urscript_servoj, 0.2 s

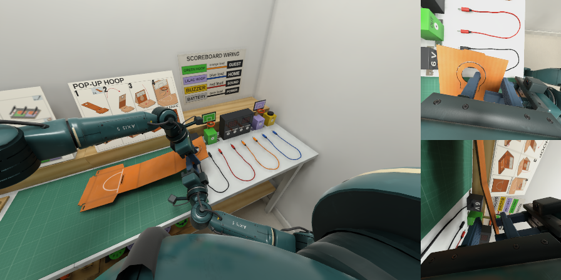R joints 5 16 -52 106 -72 -61 149, 478 -84 101, 99 -12 -1, 5 39 92, 42. L joints 90 6 -104 74 -72 57 -34, 480 -104 125, -5 -39 -92, -99 11 1, 46. Torso joints 432. Base. Camera 108 -29 545, 70 -26 -66, -34 -94 0
servoj([0.0925, 0.2742, -0.9008, 1.8573, -1.2488, -1.0644, 2.5962]) # right
rq_move(159) # right
servoj([1.5787, 0.0972, -1.8112, 1.2836, -1.2560, 1.0029, -0.5937]) # left
rq_move(147) # left
set_torso([0.432])
set_base([0.000, 0.000, 0.0000])

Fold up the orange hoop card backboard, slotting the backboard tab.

rq_move(251) # right
servoj([1.5768, 0.0989, -1.8093, 1.2837, -1.2546, 1.0019, -0.5985]) # left
rq_move(172) # left
set_base([0.000, 0.000, 0.0001])
